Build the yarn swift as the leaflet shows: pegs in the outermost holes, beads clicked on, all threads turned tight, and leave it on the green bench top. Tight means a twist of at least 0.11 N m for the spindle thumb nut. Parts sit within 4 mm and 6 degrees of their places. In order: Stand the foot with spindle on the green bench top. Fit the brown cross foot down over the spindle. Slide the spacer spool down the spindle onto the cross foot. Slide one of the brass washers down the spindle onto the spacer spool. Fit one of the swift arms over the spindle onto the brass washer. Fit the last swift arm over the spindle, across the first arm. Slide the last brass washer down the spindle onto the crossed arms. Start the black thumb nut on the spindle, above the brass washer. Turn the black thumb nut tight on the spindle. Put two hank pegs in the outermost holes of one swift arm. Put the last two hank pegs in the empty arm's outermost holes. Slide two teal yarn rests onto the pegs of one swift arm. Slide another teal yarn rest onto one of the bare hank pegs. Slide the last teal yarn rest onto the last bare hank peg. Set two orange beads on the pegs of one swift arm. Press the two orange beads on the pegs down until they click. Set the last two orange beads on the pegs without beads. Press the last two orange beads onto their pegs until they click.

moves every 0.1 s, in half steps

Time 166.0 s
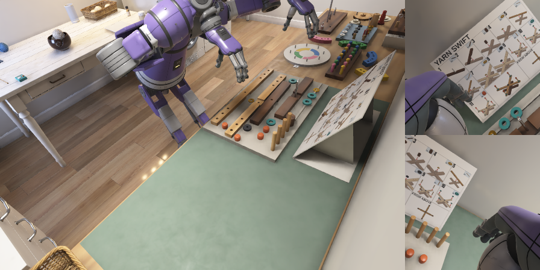C544 R514611433500600500568500427096t515488623i521606624m504606625r487607622e432586420 L586616503500600500432500573096t515512623i521394624m504394625r487393622e572609583

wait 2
Ri501500500r500489501
Ri502500500m501500500r500458494
Rm502500500r502436467
Rm502500500r503448447
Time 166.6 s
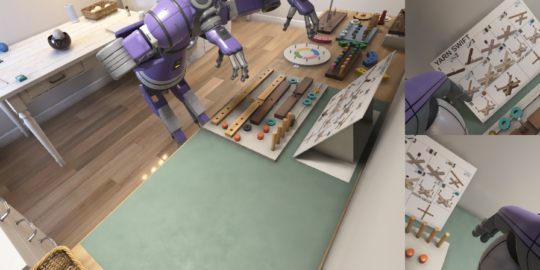C544 R514611433500600500568500427096t515488623i523605624m505606625r488565615e432586420 L586616503500600500432500573096t515512623i521394624m504394625r487393622e572609583

Ri501500500r502476456
Rr501496477
Rr500499493
Rr500500495
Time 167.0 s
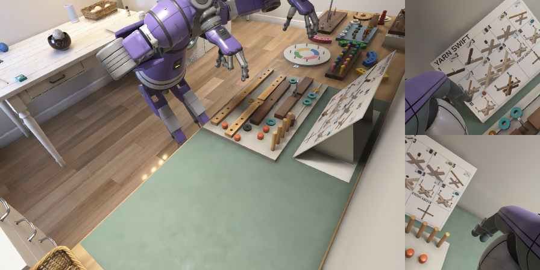C544 R514611433500600500568500427096t515488623i524605624m506606625r490540570e432586420 L586616503500600500432500573096t515512623i521394624m504394625r487393622e572609583

hold
Li501500500r500511501
Li502500500m501500500r500542494
Lm502500500r502564467
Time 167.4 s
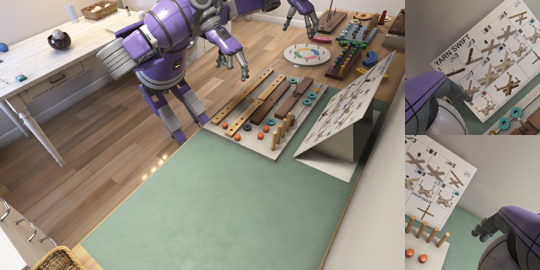C544 R514611433500600500568500427096t515488623i524605624m506606625r490540566e432586420 L586616503500600500432500573096t515512623i522395624m504394625r487408622e572609583

Li502500500r503553448
Lr503526454
Lr501503475
Lr500500491
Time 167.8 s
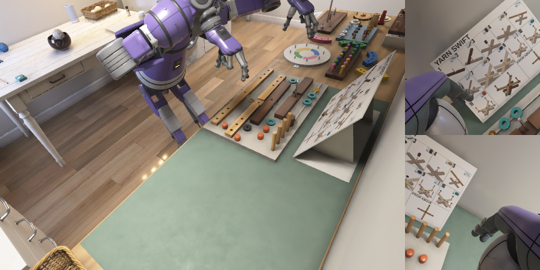C544 R514611433500600500568500427096t515488623i524605624m506606625r490540566e432586420 L586616503500600500432500573096t515512623i524395624m506394625r490460570e572609583

Lr500499496
R500494500e505506497 L500494500r500500498
R500478502e514506495 L500478500e504504482
R500462502e515496495 L500462500e507502471
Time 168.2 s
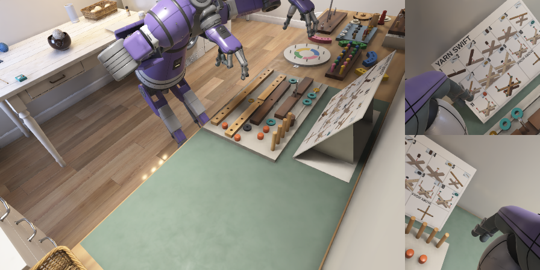C544 R514610433500600500568500427096t515488623i524605624m506606625r490540566e433587420 L586614503500600500432500573096t515512623i524395624m506394625r490460566e572609582

R500454500498500500500e515484499 L500456500500500500500e505492470
R500454500e512482501 L500454502e503488472
R500464500500500500500e510484500 L500464502e500488475
R500482498502500500500e508490502 L500480498e499498477
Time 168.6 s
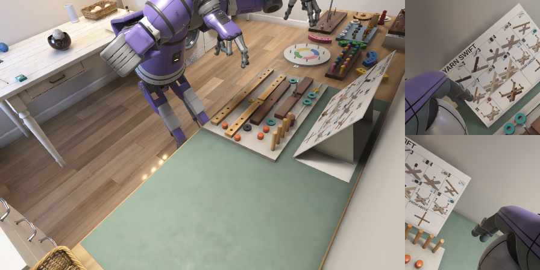C544 R514599434501600499568499427096t515488623i524605624m506606625r490540566e436583420 L586604503500600499432501573096t515512623i524395624m506394625r490460566e573607576

Re504504499 L500498498e500508484
R500502498 L500504498e500508490
Le500500498
hold
